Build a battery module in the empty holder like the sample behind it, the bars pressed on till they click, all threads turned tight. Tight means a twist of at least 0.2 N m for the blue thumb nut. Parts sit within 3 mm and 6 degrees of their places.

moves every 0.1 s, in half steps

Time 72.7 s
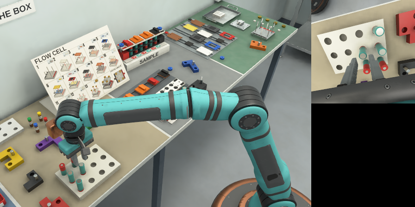C543 R441734424500600500433500425027

hold
hold
R502496500
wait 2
R504520499
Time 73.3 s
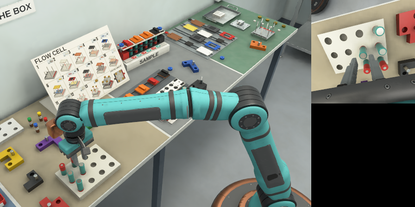C543 R441734424500600500433500425027

R504542499
R504556499
R502552500
R502534500
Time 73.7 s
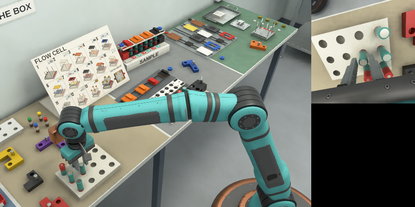C543 R441742424500600500433500425027

R502516500
hold
hold
hold
R502496500500500500486
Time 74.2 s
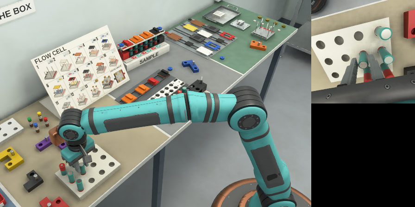C543 R441744424500600500433500425027

hold
hold
hold
R502492500
R502472500500500500492
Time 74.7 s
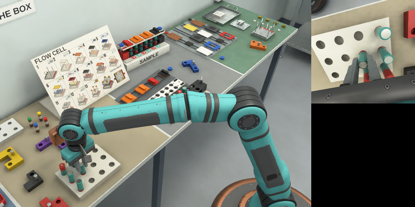C543 R441744424500600500433500425020

R504444501
R512410507
R523388519
R545388542
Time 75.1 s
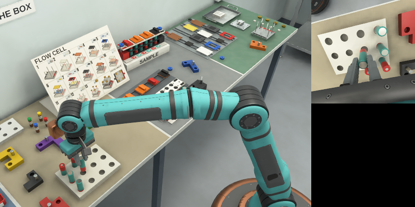C543 R442733425500600500433500425020

R565402564
R584430582
R595454594
R601478599
